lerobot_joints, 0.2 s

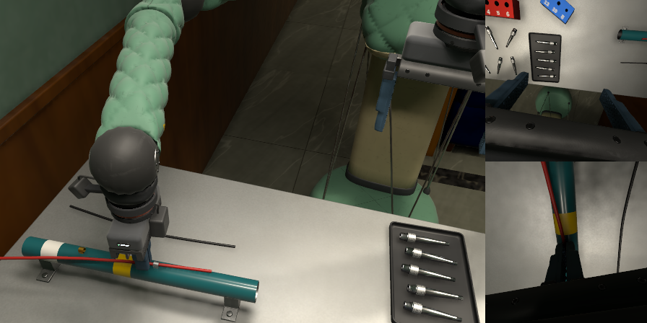R joints 88 32 -91 57 -92 87 -82, 1031 -335 931, 1 -3 -100, -96 -29 0, 4. L joints 100 22 -82 77 -84 103 -124, 893 24 1192, 0 0 -100, 0 -100 0, 110. Torso joints 649. Camera 1381 -28 1515, -70 -28 -65, -37 93 1
{"right_j1.pos": 87.6, "right_j2.pos": 32.4, "right_j3.pos": -90.8, "right_j4.pos": 56.9, "right_j5.pos": -92.4, "right_j6.pos": 86.6, "right_j7.pos": -82.1, "right_grip.pos": 3, "left_j1.pos": 99.7, "left_j2.pos": 21.8, "left_j3.pos": -81.7, "left_j4.pos": 76.9, "left_j5.pos": -84.3, "left_j6.pos": 103.3, "left_j7.pos": -123.6, "left_grip.pos": 100, "t1.pos": 648.6}

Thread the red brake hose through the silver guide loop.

{"right_j1.pos": 87.6, "right_j2.pos": 32.2, "right_j3.pos": -90.8, "right_j4.pos": 56.7, "right_j5.pos": -92.4, "right_j6.pos": 86.6, "right_j7.pos": -82.6, "right_grip.pos": 27, "left_j1.pos": 99.7, "left_j2.pos": 21.8, "left_j3.pos": -81.7, "left_j4.pos": 76.8, "left_j5.pos": -84.3, "left_j6.pos": 103.3, "left_j7.pos": -123.6, "left_grip.pos": 100, "t1.pos": 648.6}
